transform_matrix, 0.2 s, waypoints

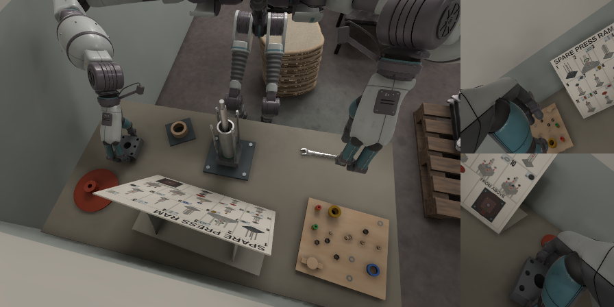R 663 -389 33, 3 0 -100, 100 -5 3, 72, tips 22 11 153, 34 103 155, 9 103 155. L 722 271 303, 0 0 -100, -100 6 0, 36, tips 21 -30 153, 34 -86 154, 9 -86 155. Base. Camera 999 88 789, -42 -13 -90, -16 98 -6
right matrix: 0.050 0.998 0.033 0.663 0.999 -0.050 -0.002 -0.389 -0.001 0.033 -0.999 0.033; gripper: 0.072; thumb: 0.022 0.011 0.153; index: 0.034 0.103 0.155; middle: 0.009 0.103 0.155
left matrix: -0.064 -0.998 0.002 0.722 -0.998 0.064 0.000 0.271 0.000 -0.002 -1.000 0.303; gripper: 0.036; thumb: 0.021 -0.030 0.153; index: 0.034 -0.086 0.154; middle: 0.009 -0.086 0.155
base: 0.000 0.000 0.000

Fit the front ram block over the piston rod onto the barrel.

right matrix: -0.105 0.994 0.034 0.662 0.995 0.105 0.004 -0.354 0.000 0.035 -0.999 0.097; gripper: 0.057; thumb: 0.023 0.032 0.151; index: 0.033 0.091 0.154; middle: 0.009 0.091 0.152
left matrix: -0.064 -0.998 0.003 0.721 -0.998 0.064 0.000 0.271 0.000 -0.003 -1.000 0.304; gripper: 0.037; middle: 0.009 -0.087 0.155
